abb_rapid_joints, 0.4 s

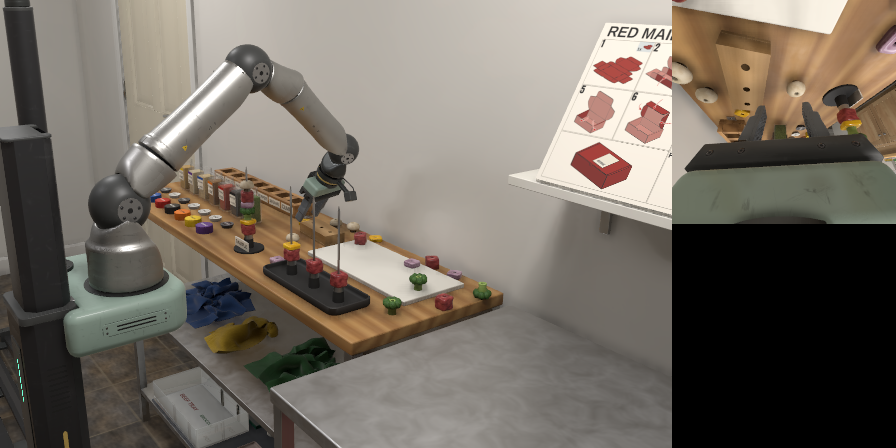R joints -1 45 8 87 31 57 63, 594 178 964, -14 51 -85, -97 -25 1, 52. Torso joints 578. Base. Camera -402 -1340 1532, 55 77 -31, 81 -58 0
MoveAbsJ [-0.9,45.5,8.0,87.3,31.5,56.6,62.9], vmax, fine, tool0;
g_MoveTo 51.6;
Set_torso [577.9];
Set_base [0.0,0.0,0.0];

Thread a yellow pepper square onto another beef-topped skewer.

MoveAbsJ [-10.7,46.6,4.8,87.1,41.5,39.1,85.5], vmax, fine, tool0;
